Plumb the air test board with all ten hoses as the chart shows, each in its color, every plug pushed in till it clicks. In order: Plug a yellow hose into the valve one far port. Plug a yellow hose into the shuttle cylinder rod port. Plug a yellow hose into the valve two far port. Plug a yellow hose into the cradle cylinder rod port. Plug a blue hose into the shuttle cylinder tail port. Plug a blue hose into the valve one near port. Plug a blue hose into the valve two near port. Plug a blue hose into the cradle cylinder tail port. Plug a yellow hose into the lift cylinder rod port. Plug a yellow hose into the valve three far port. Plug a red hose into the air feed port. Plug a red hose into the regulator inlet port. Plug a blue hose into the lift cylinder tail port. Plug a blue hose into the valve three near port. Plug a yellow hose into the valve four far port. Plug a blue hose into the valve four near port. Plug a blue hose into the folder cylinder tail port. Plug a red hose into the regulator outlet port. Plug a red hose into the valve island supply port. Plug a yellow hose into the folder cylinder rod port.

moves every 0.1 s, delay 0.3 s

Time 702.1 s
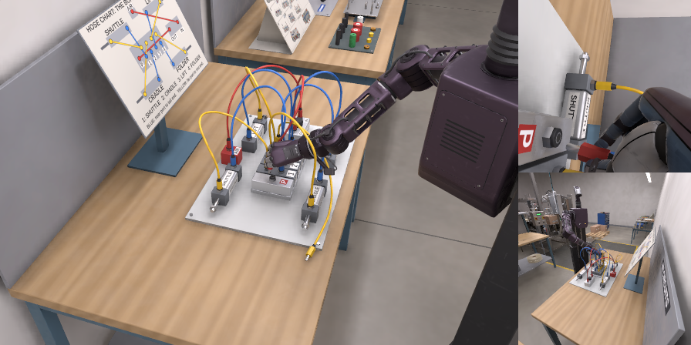C539 R507715523457568560414488451003t512528604i513549606m506538553r491536547l482535543e594643523

hold
R499497499
R500496498
R504499494
R508503490t501519493
R507503491
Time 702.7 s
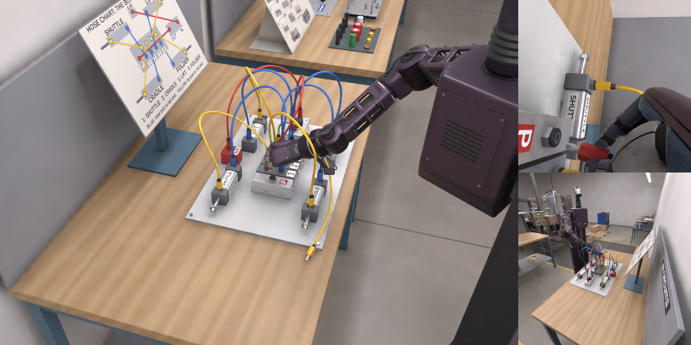C539 R507714523457568560414488451003t513528604i513549606m506538553r491536547l482535543e594643524

hold
hold
hold
hold
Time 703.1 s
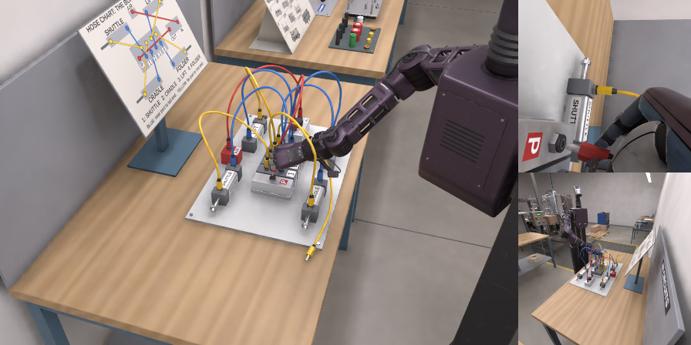C539 R509715521457568560414488451003t512528604i513549606m506538553r491536547l482535543e596644524

hold
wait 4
R500502499
R500504499
R499505498e496501498
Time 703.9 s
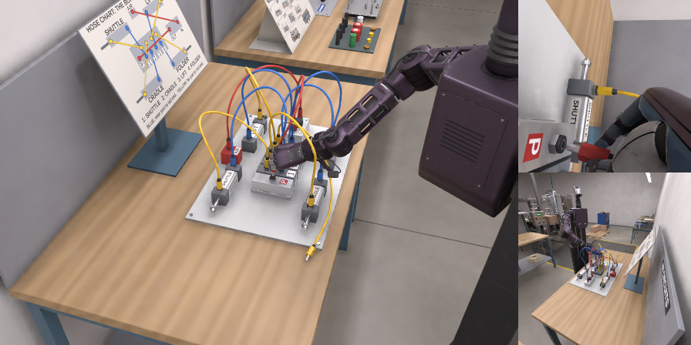C539 R509715521457568560414488451003t512528604i513549606m506538553r491536547l482535543e596644524

R499504498e496501498
R499504497
R499503496
R499502496
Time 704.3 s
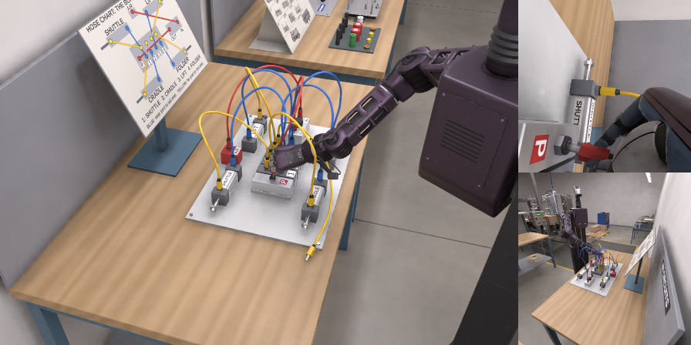C539 R509717521457568560414488451003t512528604i513549606m506538553r491536547l482535543e595644523

hold
hold
hold
hold
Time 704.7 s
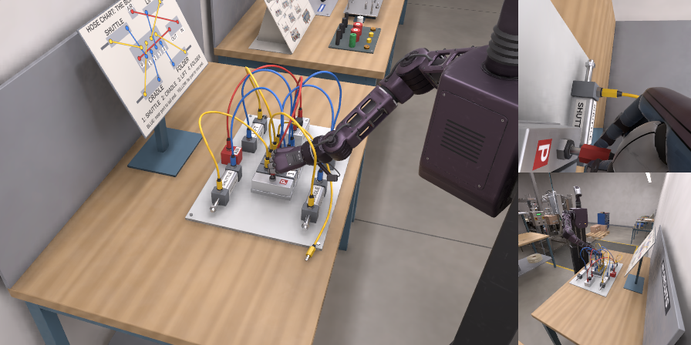C539 R509718520457568560414488451002t510528604i513549606m506538553r491536547l482535543e595645523

hold
R500502498
R501504498t504527488i505473486
R502507499t505531485i506469482
R502510499t506532484i506468481
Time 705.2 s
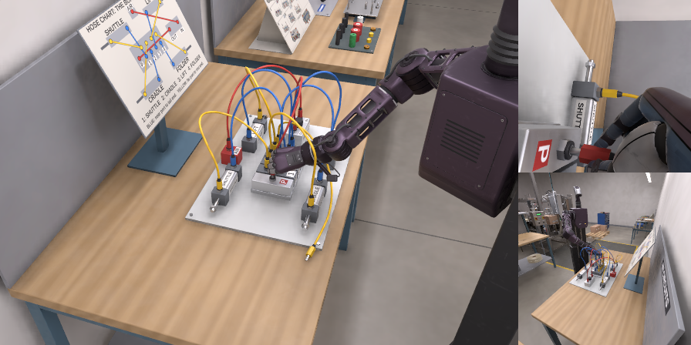C539 R509718520457568560414488451002t510529604i513549606m506538553r491536547l482535543e594645523

R502512500t507531484i506468481
R502514499
R502515500
R501512501
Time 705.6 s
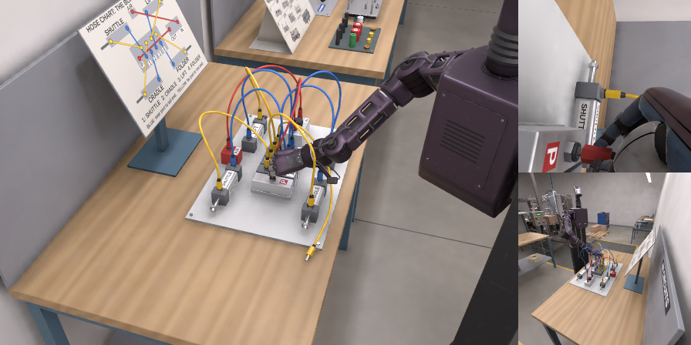C539 R509720520456567560414488451001t507530604i514549606m506538553r491536547l482535543e595647521

hold
R501508501500500498500
hold
hold
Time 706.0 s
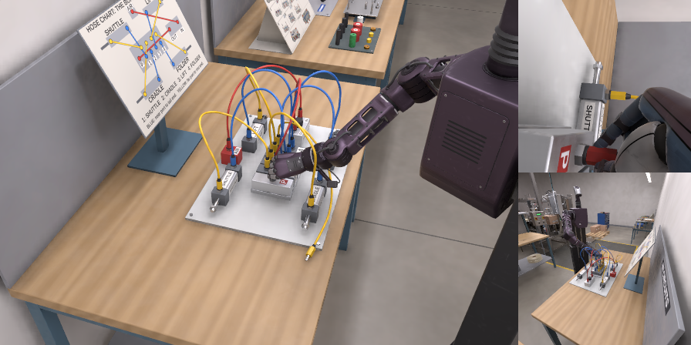C539 R509722519456567560414487451000t504531603i514549606m506538553r491536547l482535543e595650520

Ri507467481
R501504501t511526488i505471484m500500501r500500501
R501501500t510512496i503485493m500498503r500499503l500500501
R501500500t509496501i500502499m499500505r500498507l500499504
Rt508492501i499506499m499499507r500499505l501498506
Rt507491501i498507499m500499506l501498506
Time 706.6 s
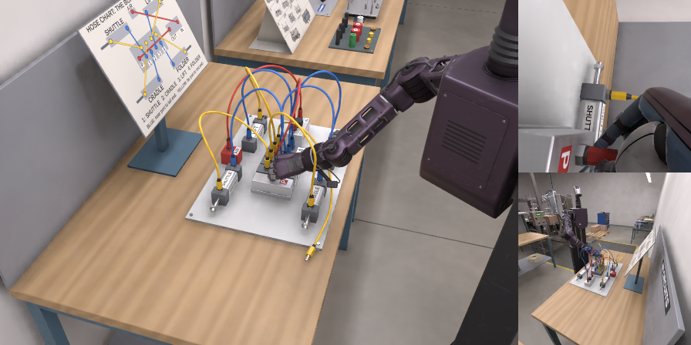C539 R509722519457567560414488451000t504531603i514549606m506538553r491536547l482535543e595649521

R500499499i498506500m500500504r500500502l501499505
R501495496t501497500i499503500m500500502
R503491493t499500500i500500501r500500502l500500503
R506487491l500500501
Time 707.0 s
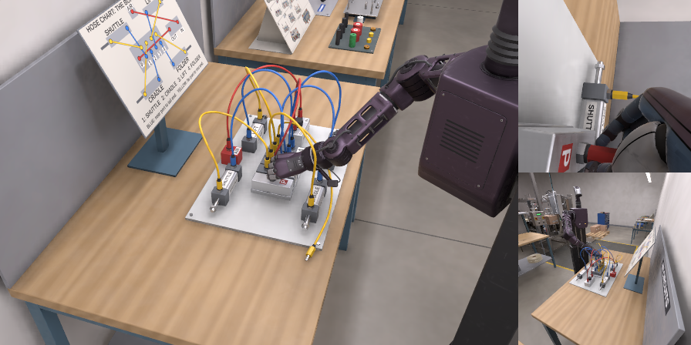C539 R510722520457568560414489451010t513523604i513556605m505536561r491534553l482533549e595649521

R507482492l500500499
R505478502499500501500e506482512
R504475511498499502500e509480513
R514475507497499501500
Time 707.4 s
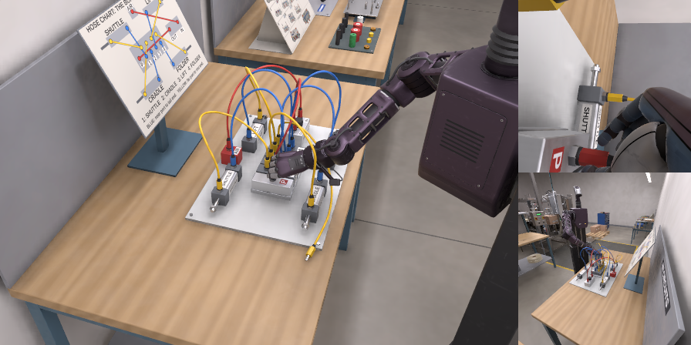C539 R511718517457568560414489451012t513522604i513557606m505536562r491534555l482533552e597645523

R525477497497500499500
R529478491497500497500
R526479491496500496500
R523479492496500496500
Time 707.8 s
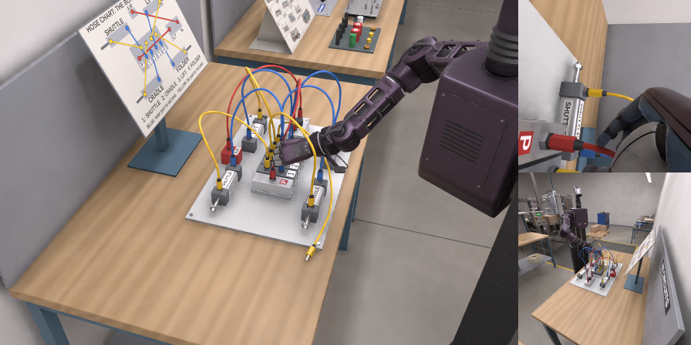C539 R516709519456569557414486451012t513522604i513557606m505536562r491534555l482533550e603637529

R521479493495500497500
R519476494494499498500e519477508
R519474495492498499500e521475507
R518472496491497500500
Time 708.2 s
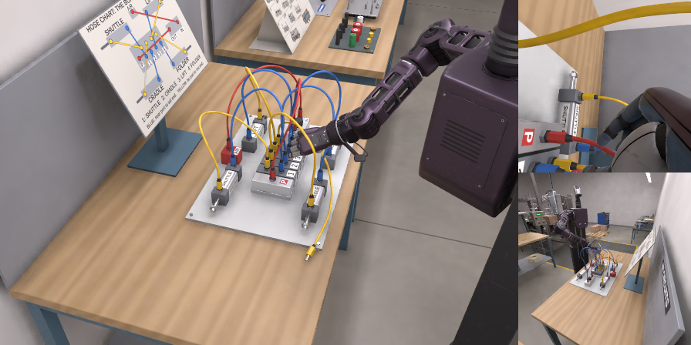C539 R526700516459574553413487451012t513522604i513557606m505536562r491534555l482533550e611628533

R517472496491497501500
R515473498491495504500
R512474499490493507500
R511475500489492509500
